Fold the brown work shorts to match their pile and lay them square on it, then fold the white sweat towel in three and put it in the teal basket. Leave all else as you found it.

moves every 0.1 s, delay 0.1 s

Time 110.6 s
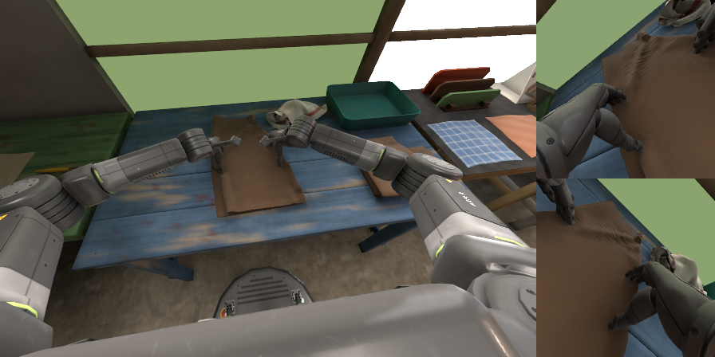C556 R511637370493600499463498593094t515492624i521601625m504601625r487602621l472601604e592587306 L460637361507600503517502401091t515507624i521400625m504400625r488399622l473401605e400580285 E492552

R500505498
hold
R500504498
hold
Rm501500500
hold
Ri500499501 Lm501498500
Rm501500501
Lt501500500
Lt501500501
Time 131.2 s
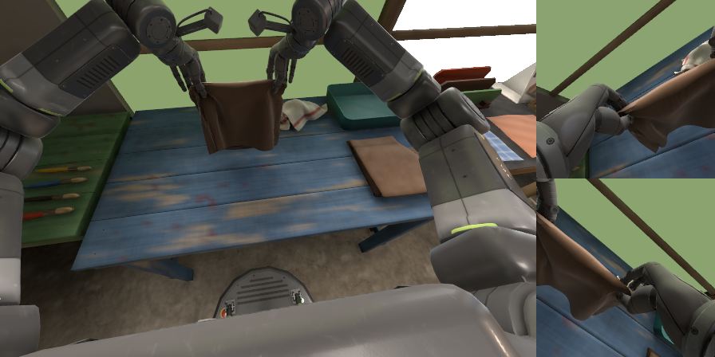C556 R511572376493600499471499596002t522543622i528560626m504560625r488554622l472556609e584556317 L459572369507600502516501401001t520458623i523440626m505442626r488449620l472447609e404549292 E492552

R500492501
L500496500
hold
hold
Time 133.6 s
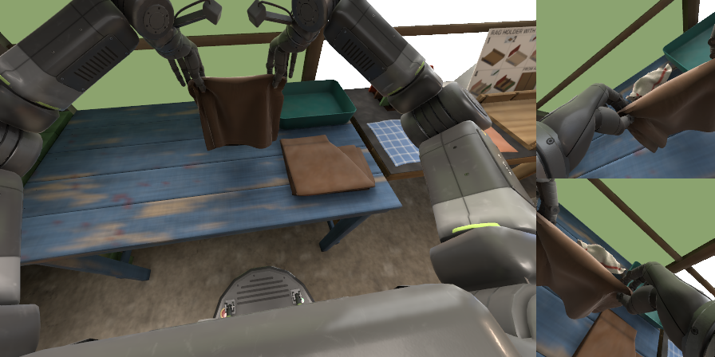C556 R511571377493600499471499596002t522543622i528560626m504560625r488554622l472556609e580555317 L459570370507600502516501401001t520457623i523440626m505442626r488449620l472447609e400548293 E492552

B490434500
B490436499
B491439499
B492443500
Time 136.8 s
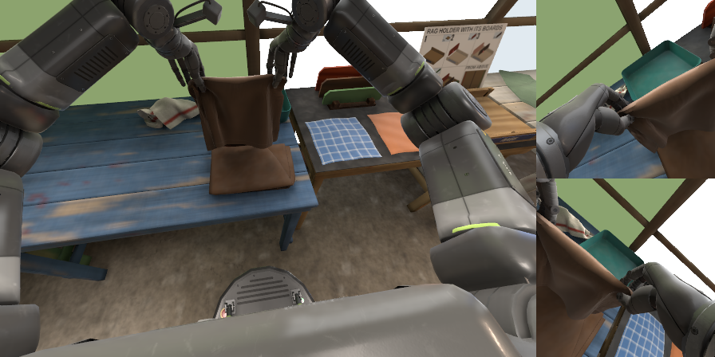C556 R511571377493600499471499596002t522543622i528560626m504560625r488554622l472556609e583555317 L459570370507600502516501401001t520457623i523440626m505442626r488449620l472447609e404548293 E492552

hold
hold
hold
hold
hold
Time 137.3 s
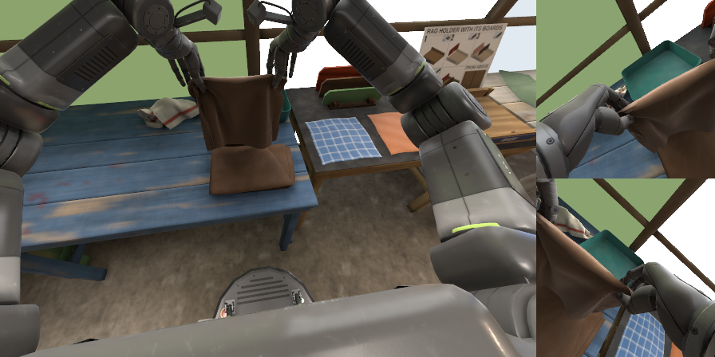C556 R511571377493600499471499596002t522543622i528560626m504560625r488554622l472556609e583555317 L459570369507600502516501401001t520457623i523440626m505442626r488449620l472447609e404548293 E492552

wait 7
R500499502501500500500 L500499502501500500500
R500499506 L499499506
R499499508502500500500 L499500508502500500500
R499499508 L499500508
R500500508502500501500 L500500507502500501500
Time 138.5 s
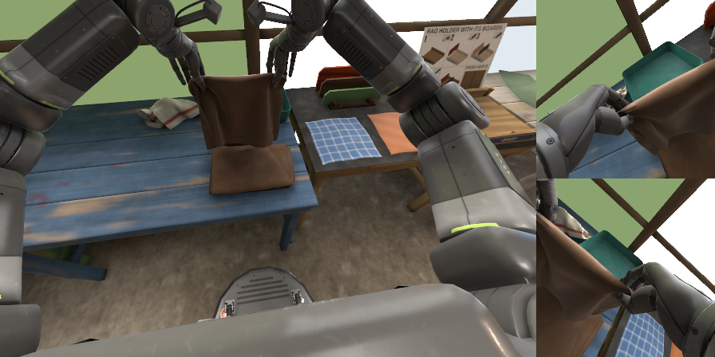C556 R510571380493600501471497596002t522543622i528560626m504560625r488554622l472556609e582555317 L459571372507600504516503401001t520457623i523440626m505442626r488449620l472447609e405548293 E492552

R500500508502500501500 L500499508502500501500
R500500508502500501500 L500500508502500500500
R499500508502500500500 L499501508502500500500
R499501508503500500500 L498501509503500500500
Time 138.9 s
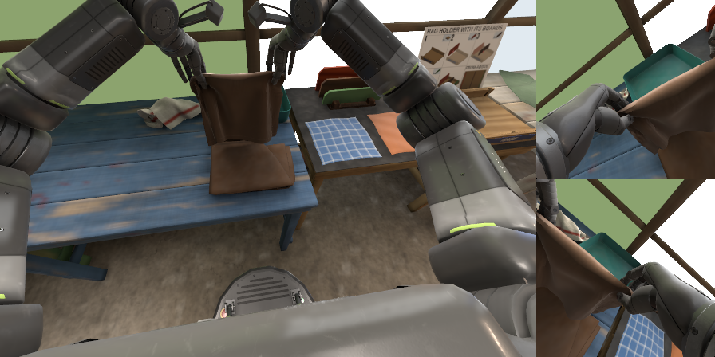C556 R510572383492600503472495596002t522543622i528560626m504560625r488554622l472556609e581556318 L459571376506600506516505401001t520457623i523440626m505442626r488449620l472447609e406549294 E492552

R499501509 L499501509
R500502510503500501500 L499501509503500501500
R499502509 L499502509503500501500
R500503509503500501500 L499503509503500500500
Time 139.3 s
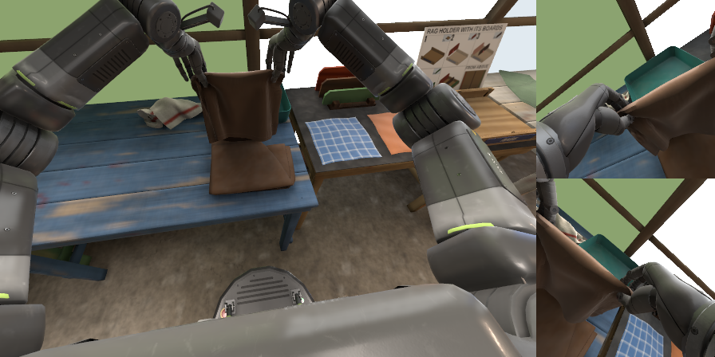C556 R510573387492600506472492596002t522543622i528560626m504560625r488554622l472556609e580557318 L458572380506599509516508402001t520457623i523440626m505442626r488449620l472447609e408550295 E492552

R499503509503500500500 L498503510503500500500
R499504510503500500500 L498504510503500500500
R498504511503500501500 L498504510503500501500
R498505511504500501500 L498506511504500501500
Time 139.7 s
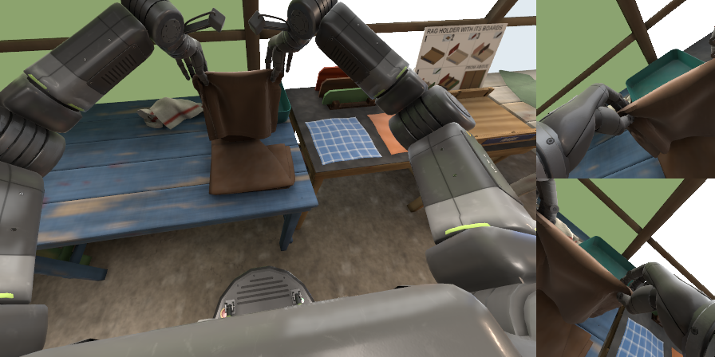C556 R509575392492599509472489595002t522543622i528561626m504560625r488554622l472556609e579558318 L457574384506599513516512402001t520457623i523440626m505442626r488449620l472447609e409551296 E492552

R498506512504500501500 L499507512504500501500
R498508512504500500500t500533480 L499508512504500500500
R499509511504500500500 L499509511504500500500
R499510508505500501500 L498510508505500501500
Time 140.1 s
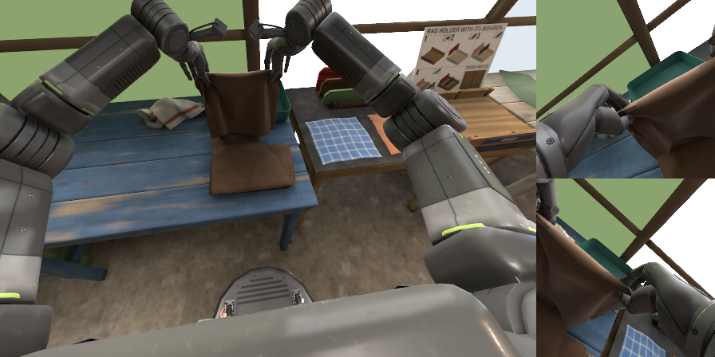C556 R509578397491599514472484595002t522543622i528561626m504560625r488554622l472556609e577560318 L457577390505598517516516403001t520457623i523440626m505442626r488449620l472447609e410553296 E492552

R499509505505500501500 L499510505505500501500
R500510501504500501500 L500509501504500500500e497505498
R501510497504500501500 L500510497504500500500
R501511494504500501500 L500510494504499501500
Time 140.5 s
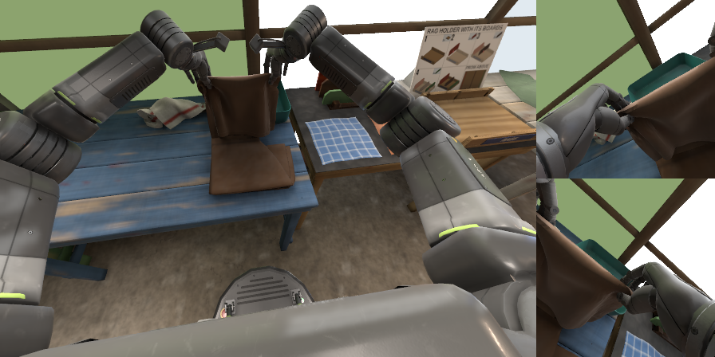C556 R508582400490598520472478593002t522543622i528561626m504560625r488554622l472556609e577563318 L457582393504597523516522404001t520457623i523440626m505442626r488449620l472447609e410556296 E492552

R501509492503500500500 L501510492503500500500
R501507491503500500500 L501507491503500500500
R502504490e509504497 L501505490
R502503487502500501500e511504496 L502502487502500500500
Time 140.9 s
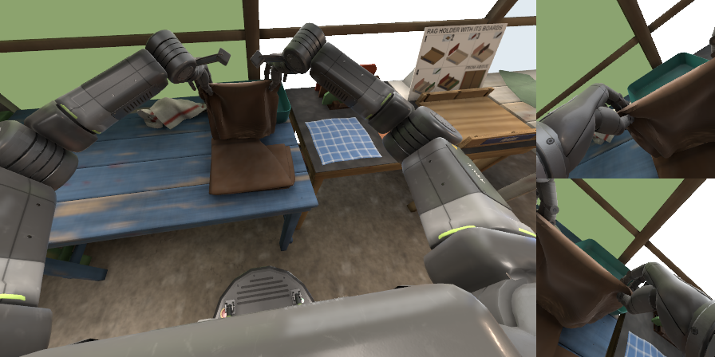C556 R509587398490596525472473592002t522543622i528561626m504560625r488554622l472556609e582567316 L457587390504596528516527405001t520457623i523440626m505442626r488449620l472447609e406560294 E492552

R502501485502499501500e511503496 L502501485502500500500
R502501483 L502500483502500501500
R502500482502500500500 L502501482
R503500482 L502501482501500500500
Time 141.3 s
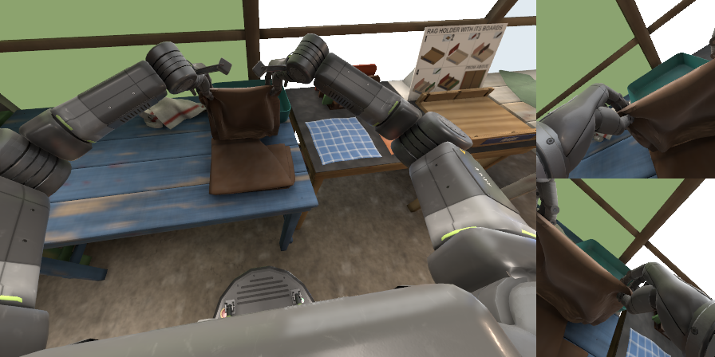C556 R509588393489596527472471591002t522543622i528561626m504560625r488554622l472556609e586568315 L457587385503595530516529406001t520457623i523440626m505442626r488449620l472447609e404561292 E492552

R502500482501500500500 L502500482502500500500
R502500483501500500500r500499500 L502500483
R502501483502500500500 L503500483502500500500m500513494
R502501484502500500500 L502501484e493501495
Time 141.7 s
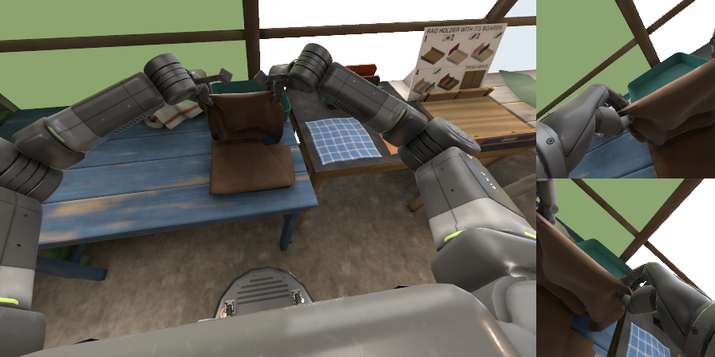C556 R510588387489595529472469591002t522543622i528561626m504560625r488554622l472556609e590570313 L458588379503595532516531406001t520457623i523440626m505442626r488449620l472447609e400563289 E492552

R503501484502500500500l500499500 L502501485502500501500e493500495
R502501485 L502501485t501464479
R502501486502499501500 L502501485502500500500
R501502486 L501501486
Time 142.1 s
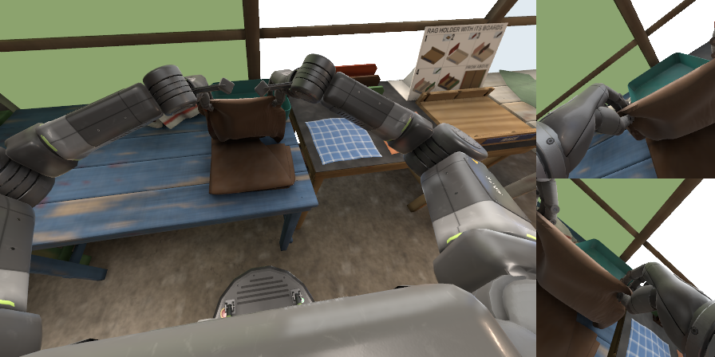C556 R511589381489594531472467590002t521543622i528561626m504560625r487554622l472555609e593572311 L459589373502594535516534407001t520457623i523440626m505442626r488449620l472447609e397563287 E492552

R501501486502500500500 L502501487502500500500i497526488
R502501487 L502501487
R502502487501500500500 L501502487501500501500
R502502488501500501500 L501502488501500500500
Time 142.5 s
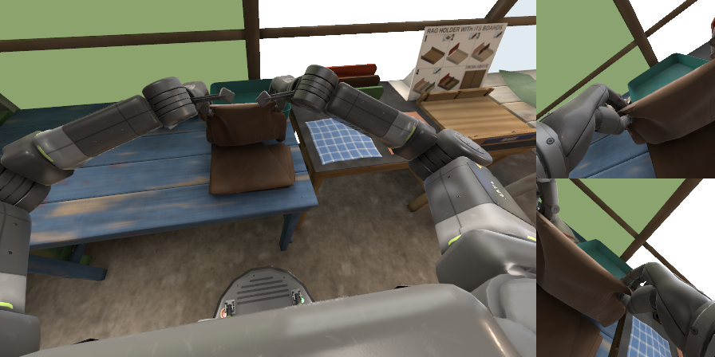C556 R512590376489593534472465589002t521543622i528561626m504560625r487554622l472555609e596574309 L460590368502593537516536408001t519457623i520439626m505442626r488449620l472447609e395565285 E492552

R502501488502500501500 L502502488502500500500
R502501488e506500496 L502501488
R501501489501500500500 L501501488501500500500
R501500492501500500500
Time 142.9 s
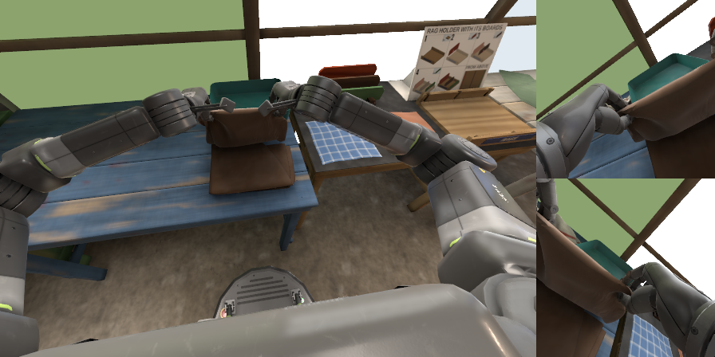C556 R512592371488593536473462589002t521543622i528561626m504560625r487554622l472555609e599575307 L460591363502592539516538409001t519457623i520439626m505442626r488449620l472447609e394566283 E492552

L500500496
hold
hold
hold
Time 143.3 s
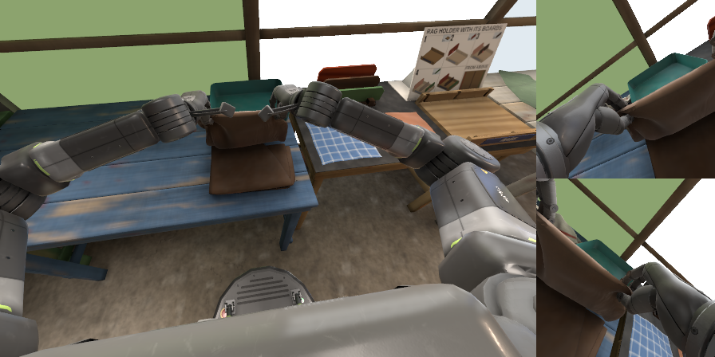C556 R512592370488592536473462588002t522543622i528561626m504560625r487554622l472555609e599575307 L460592362502592539515538409001t519457623i520439626m505442626r488449620l472447609e393567283 E492552

hold
L501498499
L502498499
hold
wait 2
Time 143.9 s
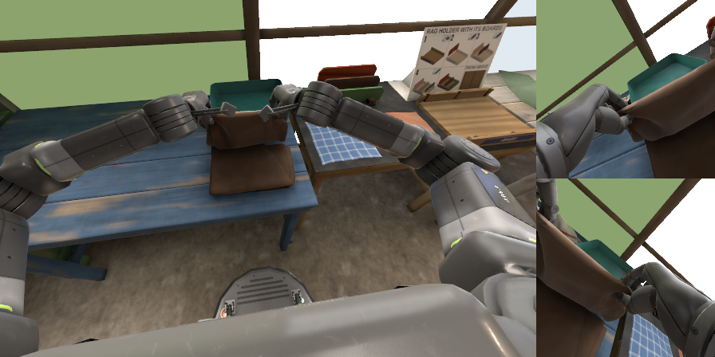C556 R512592370488592536473462588002t521543622i528561626m504560625r487554622l472555609e599575307 L461592362502592539515538409001t519457623i520439626m505442626r488449620l472447609e394567284 E492552

R501500495501500500500 L500501495502500501500
R502503491502500500500 L501503491
R502505488502500500500 L501505488502500500500
R502505488502500501500 L502505488503500500500
R502506487502500501500 L502507487e497504496
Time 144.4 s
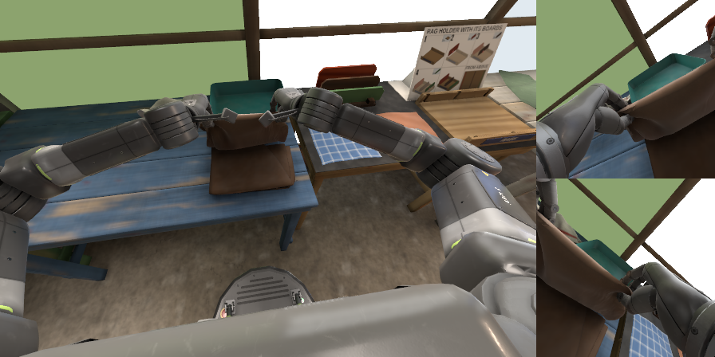C556 R513594367488592538473460587002t521543622i528561626m504560625r487554622l472555609e601577305 L461593359502591541515540410001t519457623i520439626m505442626r488449620l472447609e393569282 E492552

R502507487503500500500 L502508487503499501500e496504496
R502508486503500500500 L501508486503499501500
R503509485503500500500 L501509485503500501500
R503511484503500501500 L502510485503500500500
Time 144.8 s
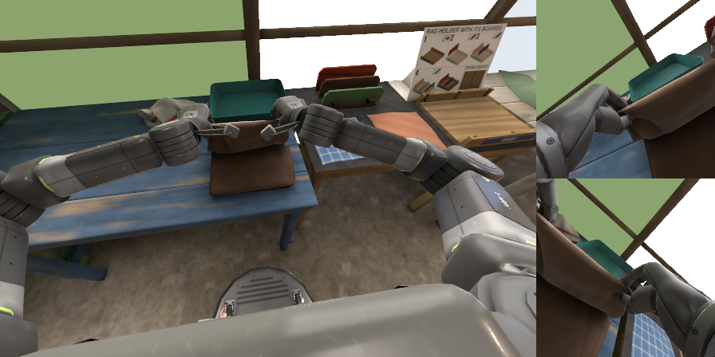C556 R514596363487590541473457586002t521543622i528561626m504560625r487554622l472555609e602579303 L462596355500590544515544411001t519457623i520439626m505442626r488449620l472447609e392570281 E492552

R503511484503499501500 L503511484504500500500
R502512483504499501500 L502512483504500501500
R502513483504500500500 L502513483504500501500
R502514482504500500500 L502515483504500501500
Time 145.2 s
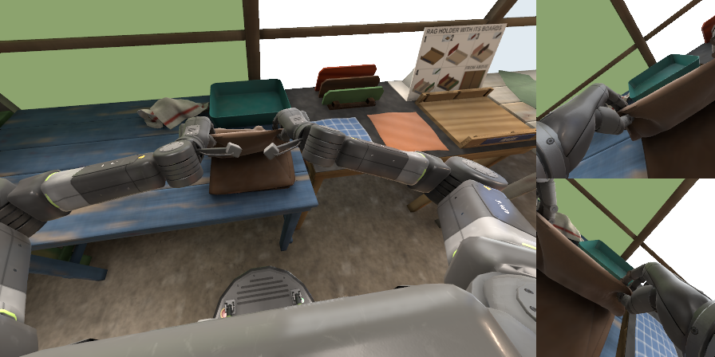C556 R515602356486588546473452583002t521543622i528561626m504560625r487554622l472555609e606585298 L463602348500587549514549414001t519457623i520439626m505442626r488449620l472447609e391576278 E492552

R502515483504500500500e506509490 L502515483504500500500
R503516483504500501500e506509489 L502516483504500500500
R503516483504500501500e506511488 L502516483504500501500e500511494
R502516484504500501500e505512488 L502517484504500501500e501511495
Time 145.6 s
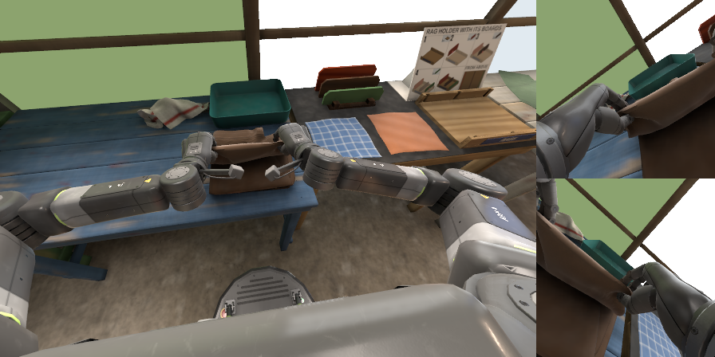C556 R516609350486585551473448581002t521544622i528561626m504560625r487554622l472555609e608589294 L464608342500584554514554417001t519457623i520439626m505442626r488449620l472447609e390581275 E492552

R502517486504500500500 L502516486504500501500e501512494
R502516487504500500500 L502517487504500500500e501513493
R501516488504500501500 L501516488504500500500
R501515490504500501500 L501515490504500500500
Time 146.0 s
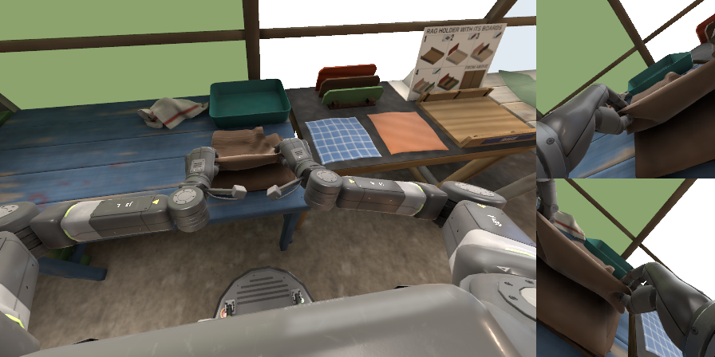C556 R517615344486582555474443578002t521544622i528561626m504560625r487554622l472555609e609593289 L464615337499581559514558420001t519457623i520439626m505442626r488449620l472447609e391586272 E492552

R501515491504500500500 L501515491503499501500
R501514492503500500500 L501514492503499501500
R501514493503500501500 L501513493503500501500
R501513494503500501500 L500513494503500500500
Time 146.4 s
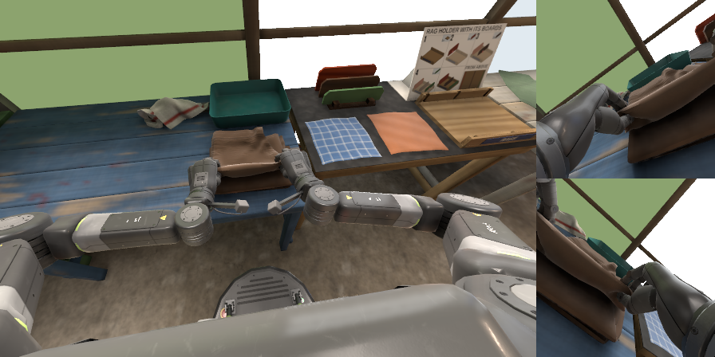C556 R517621341485579559474439575002t521544622i528561626m504560625r487554622l472555609e610597285 L465621334498578562514562423001t519456623i520439626m505442626r488449620l472447609e392590270 E492552

R501512494503500500500 L500512494503500500500
R500510495503500500500 L500511495503500500500m500513493
R500510495 L500510496e502504499
R500506497 L500507497501500500500e502501500
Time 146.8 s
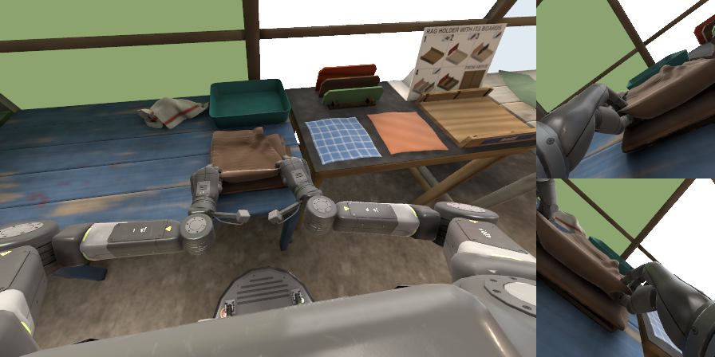C556 R517626340485577562474436573002t521544622i528561626m504560625r487554622l472555609e610600282 L465626332498575566513565425001t519456623i520439627m504442626r488449620l472447609e392593268 E492552

hold
R500500500501499500500
hold
R500500500500500500500
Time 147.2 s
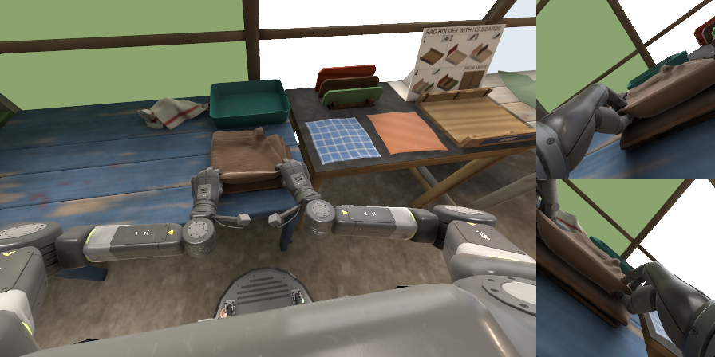C556 R517628339484576563474436572002t521544622i528561626m504560625r487554622l472555609e610600282 L465627332498574567513566426001t519456623i520438627m504442626r488449620l472447609e392593268 E492552

hold
hold
R500498500 L499501500
R500496500 L499500500
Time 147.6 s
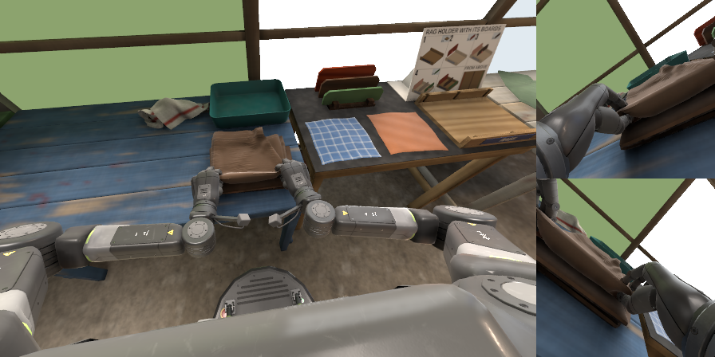C556 R517628339484576563475435572002t521544622i528561626m504560625r487554622l472555609e610600282 L465627332498574567513566426001t519456623i520438627m504442626r488449620l472447609e392593268 E492552

R500495500 L499498499
R500496499 L500497498
R500497498 L500497497
R500498497 L500498496
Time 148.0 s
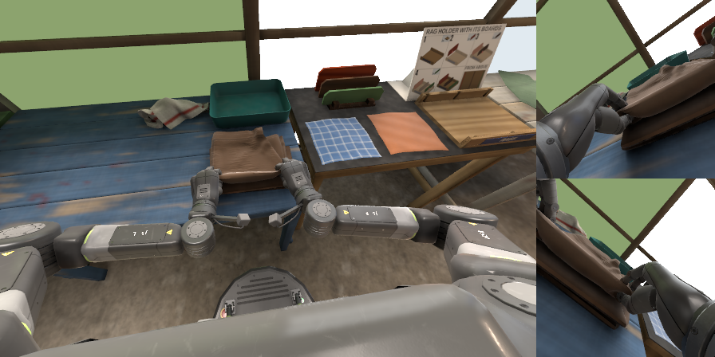C556 R517627339484576563474436572002t521544622i528561626m504560625r487554622l472555609e610600282 L465626331498575566513566426001t519456623i520438627m504442626r488449620l472447609e392593268 E492552

R501498496 L500499495
R501499495 L500499494
R501499495 L500499494
R500499495 L500499494
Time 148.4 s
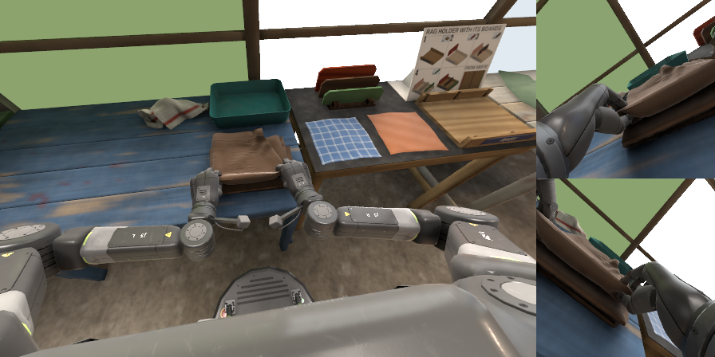C556 R517626337484576563475436572002t521544622i528561626m504560625r487554622l472555609e610600281 L465626330498575566513566426001t519456623i520438627m504442626r488449620l472447609e392593268 E492552

hold
hold
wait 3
R500500499e500498503
L499500500
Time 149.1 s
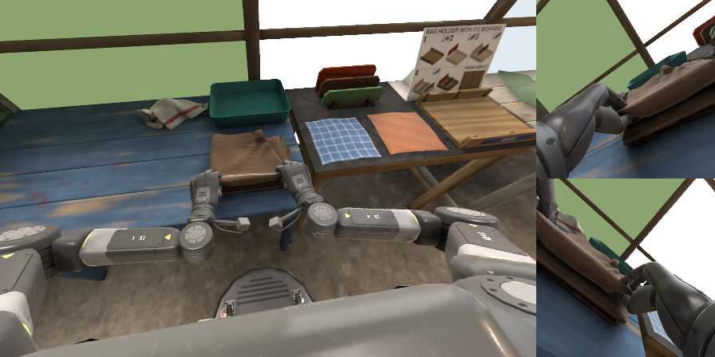C556 R517626337484576563474436572002t521544622i528561626m504560625r487554622l472555609e611600281 L465626329498575566513566426001t519456623i520438627m504442626r488449620l472447609e392594267 E492552

R500500500
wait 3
Rt499530483i492477490m501489495l501501500 Lt501469482i500526489m501512494r500502499
Rt497516493i492484494m500492497r500501500l500502500 Lt499483492i500518494m500508496r500499500l500498500
Rt494497501i492494498m500498499r500505500l500506500 Lt497503500i501506498m500501499r500493501l500494500
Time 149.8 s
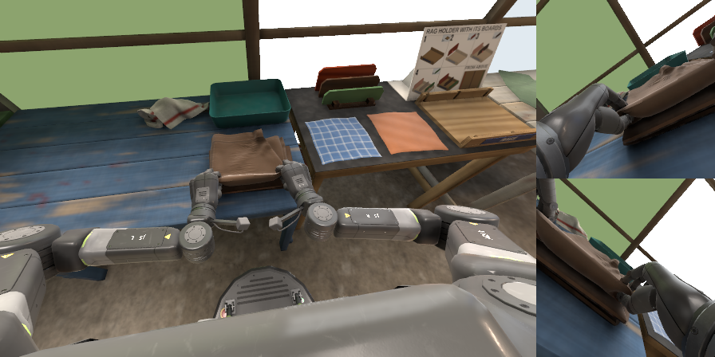C556 R517626337484576563475436572002t522543622i529561626m504560625r487554622l472555609e611600282 L465626329498575566513566426001t519456623i519438627m504442626r488448621l472447609e392594267 E492552

R500498500t494491502i494498499m500499500r500506500l500506500 L500499499t496510501i501502498m500499499r500492501l500494500
Rt495490502i497498499 Lt495510501m500499499r500493501l500494500
Rt496493501i498499499m500501500 L500499500t496507501i501501499m500499499r500497500l500496500
Rt498493500i499502499m500503500r500504500l500504500 L500498500t497507500i501498500m500496499r500497500l500495500
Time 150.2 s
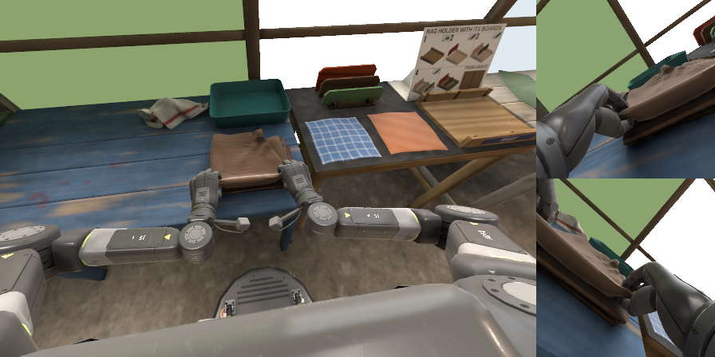C556 R517626337484576563474436572010t516535624i522560626m504559625r487560622l472561609e611600282 L465625328498575566513566426010t516466624i521440625m504440625r488440622l472440609e392594267 E492552

R500498499t500497500i500503500 Lm500497500
Rt501497500i501505501m500505500r500505500l500505500 L500497500t500504500i500495501m500495501r500495500l500495500
R500497499 L500497500t501500500
R500497500t501496500i500505500m500505500r500505500l500505500 L500497500t502502500i500494500m500495500r500495500l500495500
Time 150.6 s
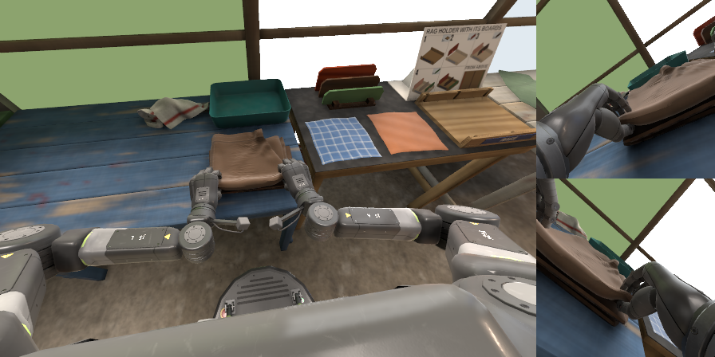C556 R517626337484576563474436572019t514529624i521563625m504563625r487564622l472566609e611600282 L465625329498575566513566426020t513473624i521438625m504436625r488437622l472435609e392594267 E492552

R500497500 L500497500m500497500
R500497500t500497500i500504500m500504500r500504500l500504500 L500496500t501503500i500496500m500496500r500496500l500496500
R500496500t500497500i500504500m500504500r500503500l500503500 L500496499t500503500i500497500m500497500r500496500l500496500
R500496500t500496500i500504500m500504500r500504500l500504500 L500496499t500505500i500495500m500495500r500495500l500495500
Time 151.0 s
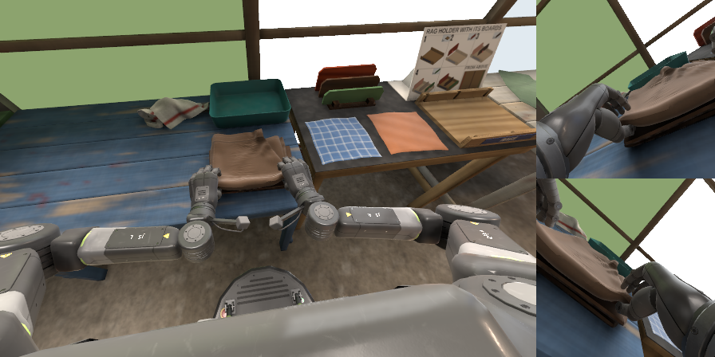C556 R518625337484576563474436572028t515525624i521568625m504568625r487569622l472571609e611599282 L465624329498575566513566426028t515475624i521432625m504432625r488431622l472429609e392593267 E492552

R500496499t500496500i500504500m500504500r500504500l500504500 L500496499r500496500l500496500
R500496499t500496500i500504500m500503500r500504500l500504500 L500496500t500504500i500496500m500496500r500497500l500496500
R500496499t500496500i500504500m500504500r500504500l500504500 L500496500t500504500i499497500m500497500r500497500l500497500
R500495498499500500500t500496500i500504500m500504500r500503500l500504500 L500495498499500500500t500504500i499496500m500496500r500496500l500496500
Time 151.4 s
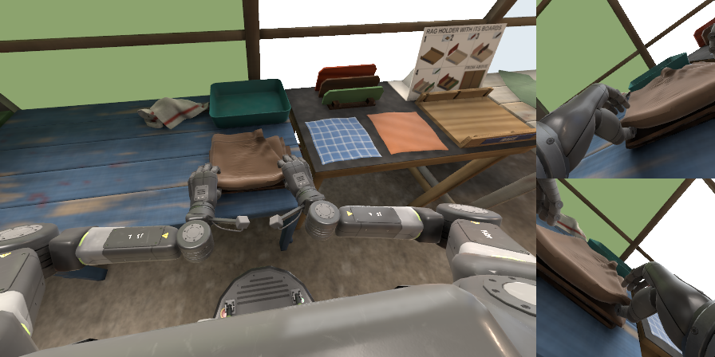C556 R518624337484576563474436572037t515521624i521573625m504573625r487574622l472576609e611599282 L465623329498575566513566426038t515480624i522427625m504426625r488426622l472424609e391593267 E492552

R500494495498500500500t500496500i500503500r500503500l500503500 L500494495498500500500t500503500i500497500
R501493492498500500500t500496500i500503500m500503500r500503500l500503500 L500493492498500500500t500503500i500496500m500496500r500496500l500496500e499496502
R502492490498500499500i500503500m500503500r500503500l500503500 L501492490498500500500e499496502
R502492489498500499500t500496500i500504500m500504500r500504500l500504500 L501492489498500500500t500504500i500497500m500497500r500497500l500497500e499497501
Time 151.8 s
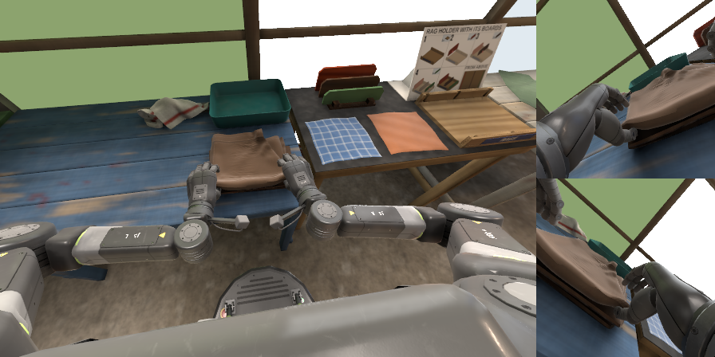C556 R518622335484578561474437573046t515516624i521577625m504577625r487578622l472580609e611598282 L465621327498576564513564424047t515484624i521422625m504422625r488422622l472420609e391592268 E492552

R502491490498500500500 L501491489498500500500t500503500i500498500r500498500
R502490491497500500500t500496500i500503500m500503500r500503500l500503500 L500490490497500500500t500504500i500497500m500497500r500497500l500497500
R502490493 L499490493
R502489497497500499500 L498489496497500499500i500498500r500498500
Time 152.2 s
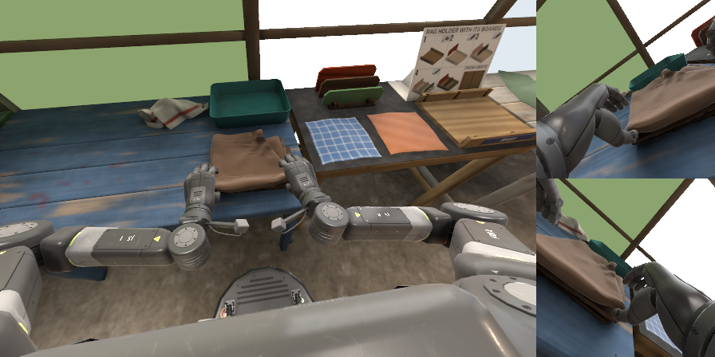C556 R519619331485580559474440575054t515512625i521581625m504582625r487582622l472584609e612597282 L465618323498579562513562422054t515488624i521419625m504419625r488418622l472416609e391591268 E492552

R502488500495500499500 L498489500495500499500
R501486502494500499500 L497486502494500499500
R501486504494500499500 L495486503494500499500
R501485504494500499500 L494484503494500499500
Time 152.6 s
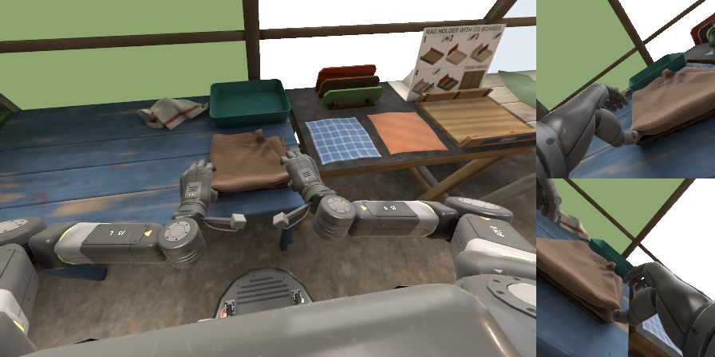C556 R520614330486583554474444579057t514510625i521582625m504583625r487583622l472585609e613595284 L465613322499582557514557419057t515489624i521417625m504417625r487417622l472415609e389589269 E492552

R501483505494500499500e499486513 L494484504494500499500
R501483505494500499500 L493483504494500499500
R502484507494500499500 L492484505494500499500
R502485508494500499500 L492484506494500499500e493481503
